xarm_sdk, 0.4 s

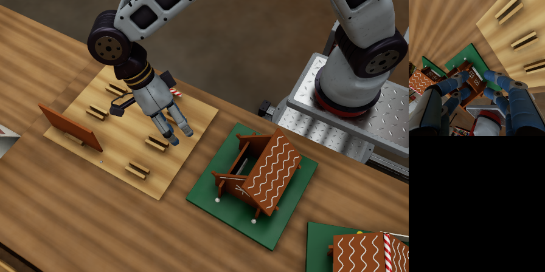R 693 -286 167, 2 49 -87, -57 -71 -41, 26, tips 18 -21 146, 18 21 147, -18 21 146, -18 -21 147. Base. Camera 1021 -18 878, -42 -26 -87, -50 87 -1
arm.set_servo_cartesian([692.6, -285.7, 167.5, -155.0, 15.4, -31.5])
arm.set_gripper_position(173)
arm.move_thumb(18.3, -20.8, 146.4)
arm.move_index(18.4, 20.9, 146.8)
arm.move_middle(-18.4, 20.6, 146.3)
arm.move_ring(-18.4, -20.6, 146.7)
base.move(0.0, 0.0, 0.0)

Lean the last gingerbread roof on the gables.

arm.set_servo_cartesian([721.9, -393.2, 160.8, -168.8, 14.7, -53.8])
arm.set_gripper_position(176)
arm.move_thumb(18.2, -21.6, 146.2)
arm.move_index(18.4, 21.2, 146.9)
arm.move_middle(-18.4, 20.7, 146.3)
arm.move_ring(-18.4, -20.7, 146.7)
base.move(0.0, 0.2, 0.0)
